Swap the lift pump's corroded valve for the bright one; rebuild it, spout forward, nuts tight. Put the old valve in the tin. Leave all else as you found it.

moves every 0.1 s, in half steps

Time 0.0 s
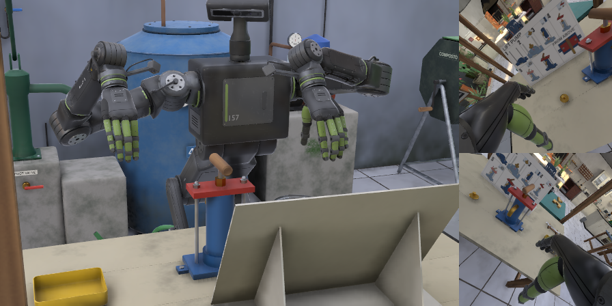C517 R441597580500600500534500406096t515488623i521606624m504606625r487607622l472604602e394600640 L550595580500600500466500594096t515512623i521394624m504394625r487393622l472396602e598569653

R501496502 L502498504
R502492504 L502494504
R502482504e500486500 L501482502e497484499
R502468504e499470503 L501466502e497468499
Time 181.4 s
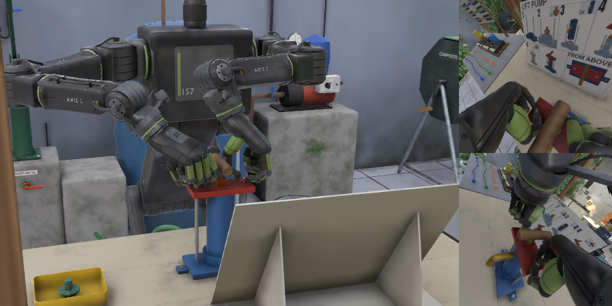C517 R483603530520598506590484460003t518534605i518560608m506543573r490540566l479539559e387559571 L507601539481598493404483521003t518467606i518441608m507456574r490460566l479461559e545552602

R502498504500506500500t501506498i502491496 L503500501484578495500t501493497i502509496e566490517
R501498502503518501500m500500497r500500497l501500497 L501500502481596494500t501495498i502507497m500500497r500500497
R498498501505532502500t500504499i500495498m500500497r500500497l500500497 L501500502478606494500t501495497i501507496m500500497r500500497l501500498
R497498499508546502500t500501500i500498500m500500497 L500500500478610494500t501494497i500508495m500500497l501500498e591506542
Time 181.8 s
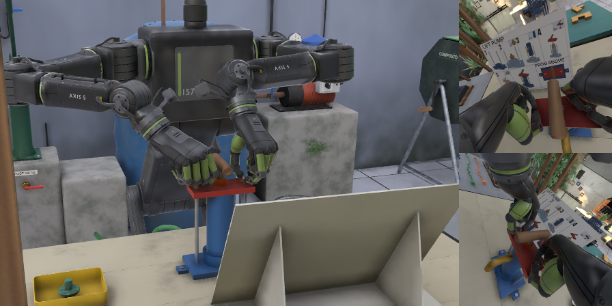C517 R483603530520598507582487445000t518536605i519557607m506543569r491540562l479539555e386558572 L508601538481598493442494581002t517466605i519441608m507456569r490460562l479461556e562551607

R497498499511560503500t500502500i500497499m500500497r500500497l500500498 L500500500481602494500t501495498m500500497r500500497l500500498
R497496499514572504500t500503499i500496498m500500497r500500497l500501498 L500500500484588495500i502508495m500500497r500499497l500500498
R497496499514580504500t501505498i501494497m500500497l500501498 L500500500484580495500
R497496499516590505500t500506497i501493497m500500497r499501498l500501498 L500500500485576497500m500500497r500499497l500499498e540516528
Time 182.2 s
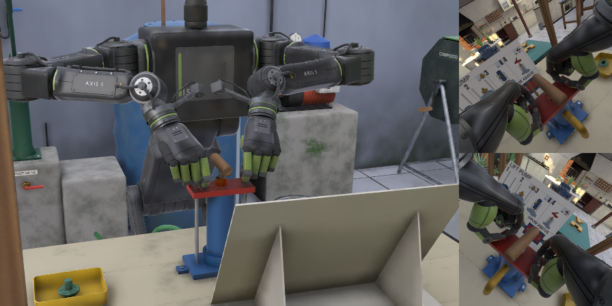C517 R483603530520598507543498410000t518535606i519557607m506544565r491540559l479540553e389556570 L508601538481598494503507600002t518466605i519442608m507456566r490459559l479460554e576553615

R496496500519600506500i501493496 L498498501485570497500
R496496500519608506500t500507496m500501498r500501498l500501499 L498500501487558498500
R496496500519612506500r500501499l500501499e594484468 L498500501490544499500m500499498r500499499l500499499
R496496502520612507500t500508496i501493497 L498500501495530498500e503510501
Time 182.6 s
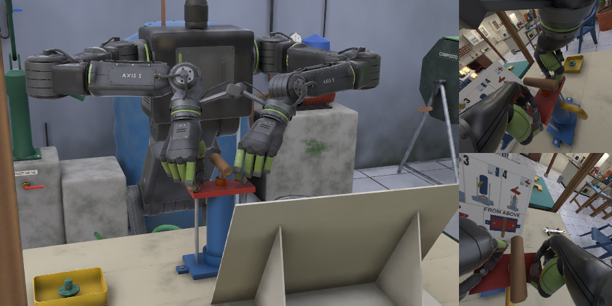C517 R484603530521598506476511404000t519535606i519556607m506544563r490541557l478541552e404553564 L508601538481598493539514591002t518466605i519442608m507456564r490459557l478459552e580556618

R495496503520606507500t500507497i501494498 L497498499495522498500t501496498i501507496
R496496505514572504500t500503499i500498500 L497500499497512499500t500498499i500503499m500500501
R496498505505530502500t500499500i500501500e526490497 L496500502t500501500i500499500m500501501r500501500l500501501
R496498505497482499500t500496501i500503499e490480503 L496500502t500503501i500496500
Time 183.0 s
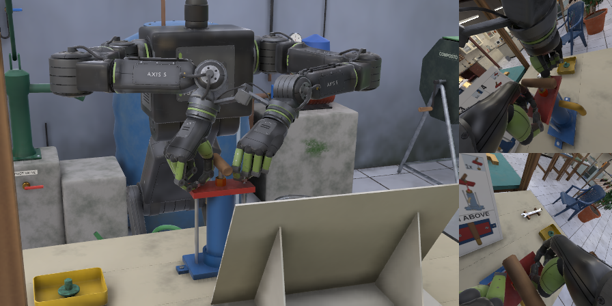C517 R483603530520598506430518431000t519535606i518557608m506545563r490541557l478541551e418551561 L508601538480598493548516586002t518466606i519442608m507456564r490458557l478459552e580557619

R497498504490444499500t500494501i500505499 Lt500505501i500495500
R497500504484414495500t499494500i499507499m500499505r500500503l500499502 L498498501503490501500t500504500
R499500503481396494500t498495500i499506500m500500506r500499504l500498505 L499498503505478502500t499501499i499496500m500500502r500500502l501500501
R499498503480390493500t499499500i499503501m500500507l500499504 L499498503507462501500m500500503
